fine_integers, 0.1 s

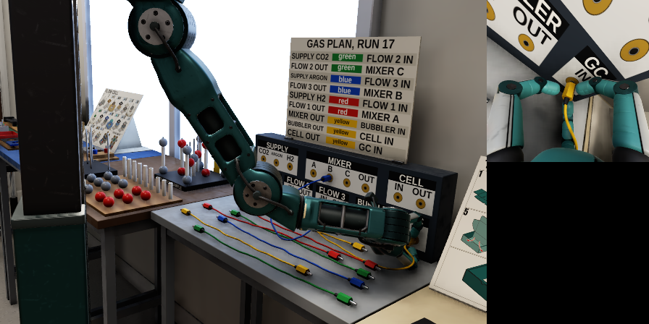R 652 -27 41, 85 35 -40, 45 -87 20, 28, tips 0 -23 136, 20 11 136, -19 11 137. Base. Camera -50 -882 456, 31 93 -22, 95 -31 3
65181,-2661,4082,-24322,-7733,-16685,2796,0,-2263,13634,1969,1137,13638,-1859,1073,13671,0,0,0

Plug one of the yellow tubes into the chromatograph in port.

65150,-2680,4224,-23622,-11960,-18571,2837,0,-2171,13636,2006,1169,13665,-1955,1171,13572,2,0,4
